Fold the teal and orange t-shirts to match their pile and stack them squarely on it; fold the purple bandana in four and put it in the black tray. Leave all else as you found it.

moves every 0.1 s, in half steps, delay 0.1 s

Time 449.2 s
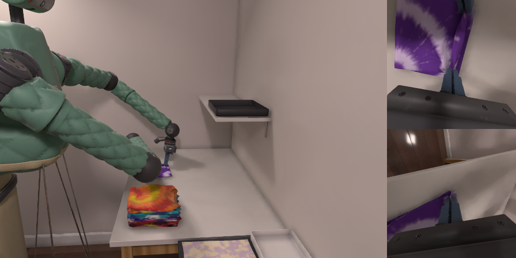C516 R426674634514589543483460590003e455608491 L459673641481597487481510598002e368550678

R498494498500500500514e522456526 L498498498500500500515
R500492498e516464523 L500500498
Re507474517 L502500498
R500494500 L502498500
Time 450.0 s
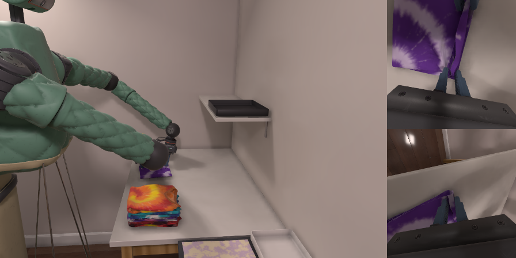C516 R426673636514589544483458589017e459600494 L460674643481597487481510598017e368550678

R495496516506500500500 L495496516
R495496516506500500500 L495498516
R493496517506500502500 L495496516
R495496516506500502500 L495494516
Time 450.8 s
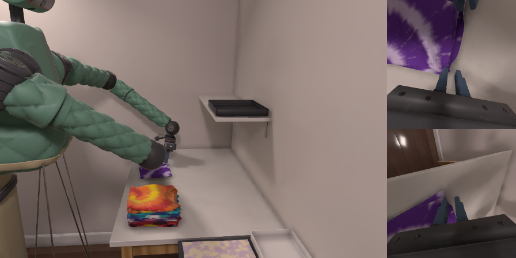C516 R425670644512585551484451586017e457600497 L458671650481597487481510598017e364548679

R498454500502500500500 L500454498
R498472498 L500470498
R498490498
hold
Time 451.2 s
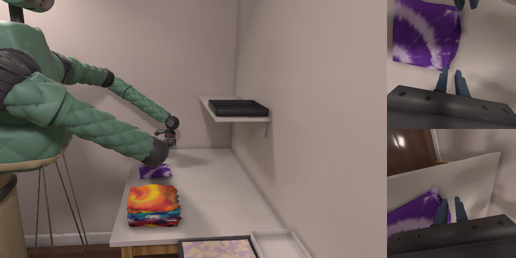C516 R425664644512585552484450585017e458598497 L458665650481597487481510598017e362546680

hold
hold
R501494484498500496515 L501492486502500496515
R506490469493502492500 L504488474502500494500
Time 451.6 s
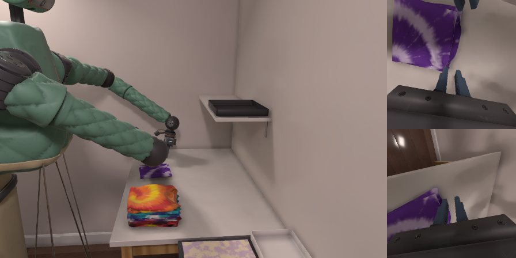C516 R425664643513585551483451586021e459597497 L459665650482598487481509598017e362546680

R509488455489502487500 L507484459503500492500
R510490443485504483500e512486499 L508484447505498488500
R511490431480506479500e516484497 L511486433507498485500e514502499
R512492423478506476500e518478499 L514488425507500483500
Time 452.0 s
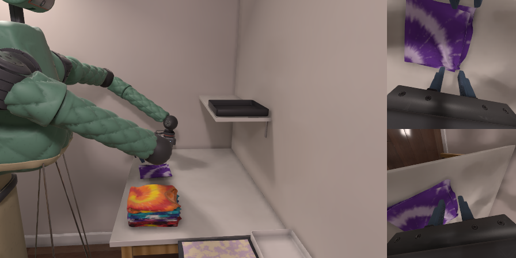C516 R427662632525588541481463591032e464594494 L461662639490599491481507598032e362545680

R516496419476506474500e516474503 L518492418508500479500
R518500420476506474500e512476505 L514500423508498479500
R516508421476506474500e507480508 L514506421508498477500
R512514427476506476500e501486512 L512512425510500477500
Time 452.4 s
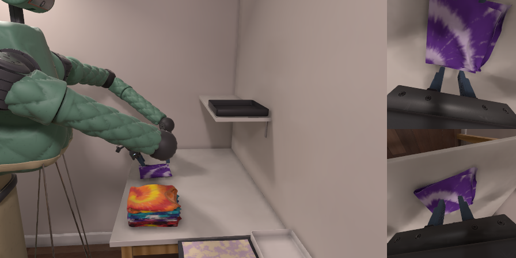C516 R431663615543587525479482596032e468588493 L465663622506600497481504598032e365547679

R511516435478506478500e495492514 L511516431508500479500
R508516449483506481500e493498515 L508518445507498483500
R507514461485504485500e491500513 L507514457505498488500
R504512472489502489500 L504510470505500490500
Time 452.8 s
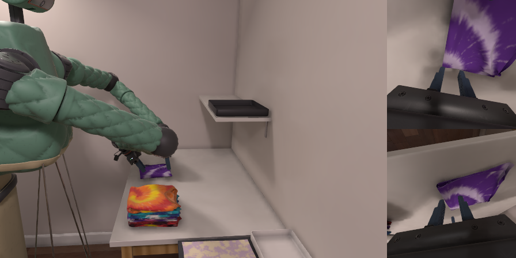C516 R433667604556582512481498598032e468587495 L467667610518598503481501598032e370553678

R501504486 L501504482
R500500494
hold
hold
hold
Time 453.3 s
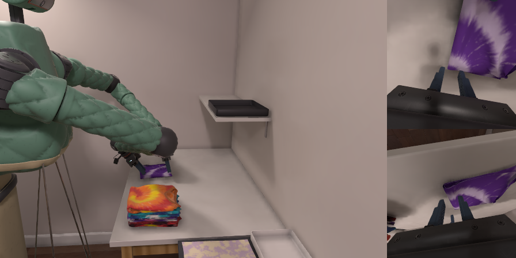C516 R434668602558581510481501598032e468587495 L467668608521598504481500598032e371554677

hold
hold
L500496500
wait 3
R498502498 L498502496
R498508498 L498508496
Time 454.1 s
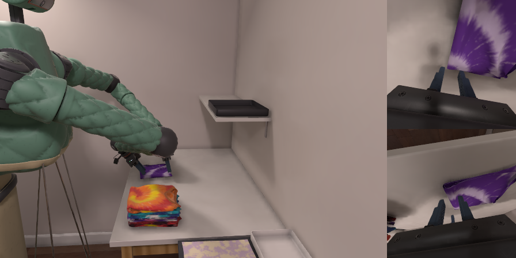C516 R434668602558581510481501598032e468587495 L468668609521598504481500598032e371554677

R500514498 L498516498
R500518498 L498522498
R498520498 L496524496
R498520498 L496522498
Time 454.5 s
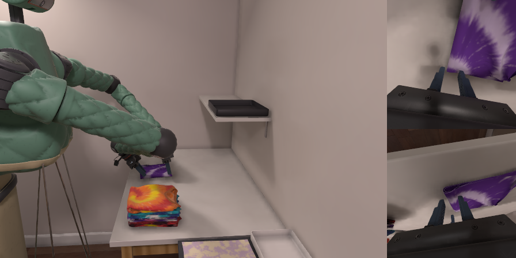C516 R434672602558581510481501598032e466589495 L467672608521598504481500598032e372556676

R498516498 L498518498
R498510498 L498510496
L498504496
hold
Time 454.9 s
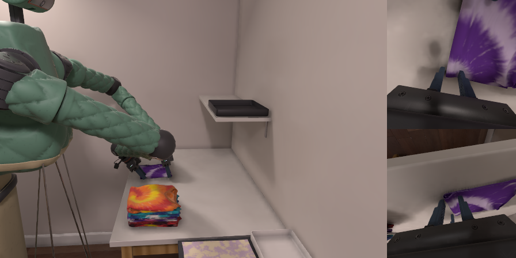C516 R434675602558581510482501598032e466590495 L467676608521598504481500598032e373558676

hold
R498502502498500500488 L498498504500500500488
R498502506 L497498508
hold
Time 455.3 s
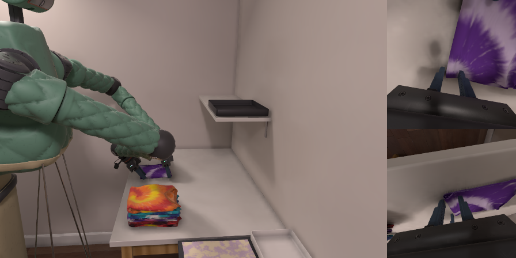C516 R434675603558581510482501598020e465590496 L467676609521598504481500598022e372558676

R500502498500500500500
hold
hold
hold
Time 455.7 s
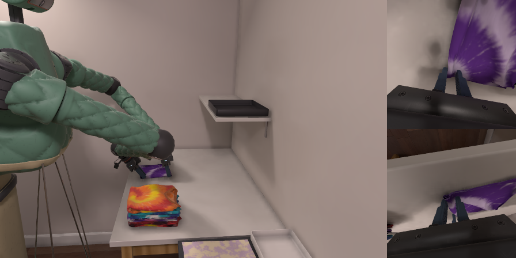C516 R434675603558581510482501598020e465590496 L467676610521598504481500598020e372558676

hold
R500502502500500500490 L498498502500500500490
R498502504 L498498506
R498502502
hold
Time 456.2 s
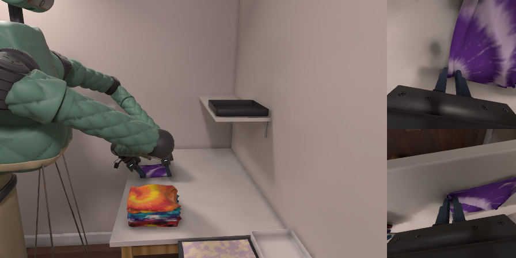C516 R434675604558581510482501598010e464590497 L467676611520598504481500598011e372557676

R500502498 L498498498500500500497
hold
hold
hold
R500502500498500500495 L498498500500500500490
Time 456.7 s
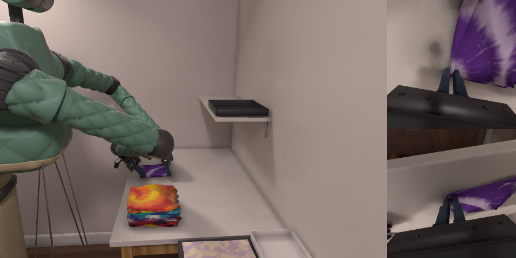C516 R434675604558581510482501598010e464590497 L467676611520598504481500598009e372557676

R500502502498500500495 L498498502
R498502502500500500495 L498498502
hold
hold
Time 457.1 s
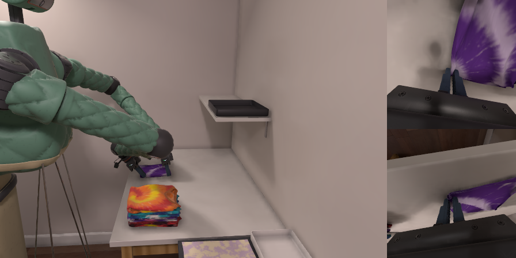C516 R433675605559580510482501598008e464590498 L467676611520598504481500598007e371557676

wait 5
R500494496 L500490498
R500484496 L500482498
R500472498e504498498 L498470498
R500462496 L498462496
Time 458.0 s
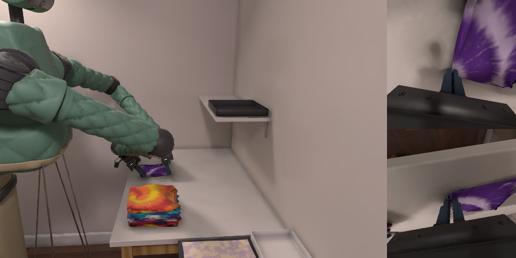C516 R434673605558581510482501598008e465589497 L467674611520598504481500598002e370556677

R500454496 L500452494
R500446496 L502444496
R502444496 L502444496e498478504
R504442496 L502444496
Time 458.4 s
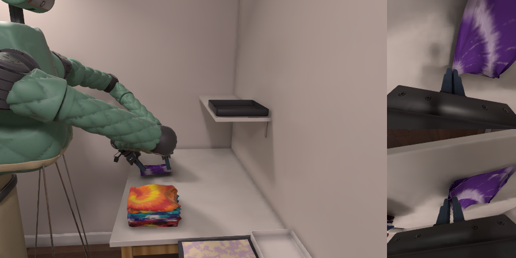C516 R434664604558581510482501598008e468584497 L467664611520598504481500598002e368551678

R504442496 L504442494
R504444496e510482499 L506442494
R506444496 L506442496
R506444494 L506444494
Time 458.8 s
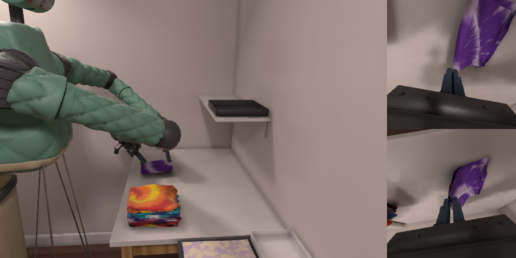C516 R435652604558581510482501598008e472579496 L468652610520598504481500598002e366547679

R508444493 L508446493
R507444491 L509444491
R509444491500502500500e512482495 L509444489500502500500
R509446489e510484495 L509444487
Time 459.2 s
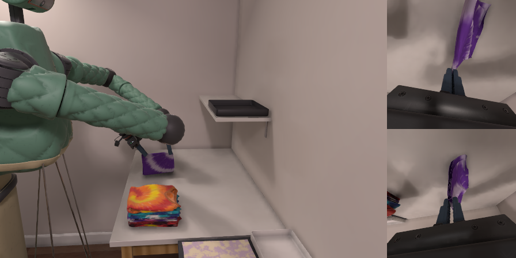C516 R437640603558581510482501598008e475573495 L470640609520598503481500598002e365544680

R511446489500504500500e512478497 L511446487502502500500
R511444489e516456503 L513446485
R513446487e521436506 L515446483500502500500
R515446487500502500500e518442503 L515448483
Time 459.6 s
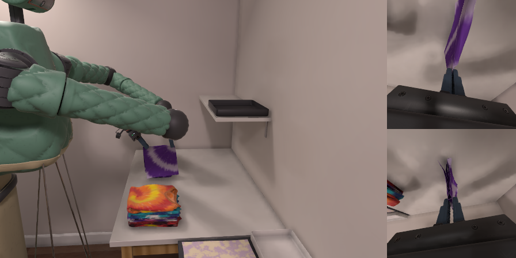C516 R440629601558581509483501599008e480563494 L473629607521598504483500598002e367542680

R513454487e512468497 L513454485500502500500
R511462487500502500500e510482493 L511462485500502500500
R509472489e506490496 L509470487
R506478494e502498498 L505478492
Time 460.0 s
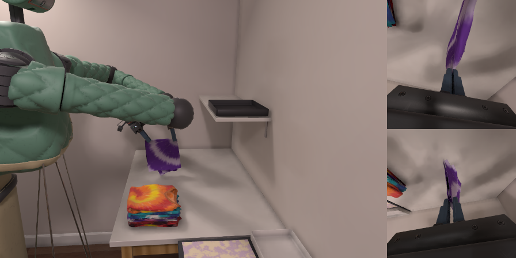C516 R443620599558581508485501599008e483557492 L476621604521598503484500599002e370541680

R502486496e498496504 L502488496
Re496500506
hold
hold
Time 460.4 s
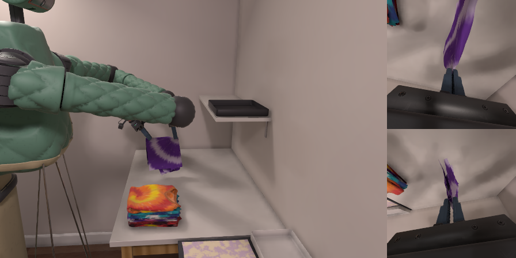C516 R444618598558581508485501599008e483557491 L477619604521598503484500599002e370540680

L498496496
R498494496 L498494496e506492500
R498484496e496490504 L498482496e506484500
R498468498e496474506 L500466498e504474500
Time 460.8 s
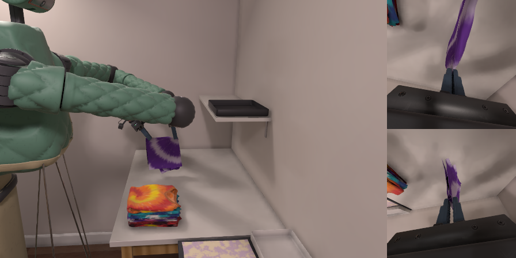C516 R444618598558581508485501599008e483556491 L477618603521598503484500599002e370538680

R498452498e496462506 L498454498e502466500
R498448498e496458504 L498448496e502462500
R498450496e496458504 L498450496e504460500
R498452496e496460504 L498452498e504460500
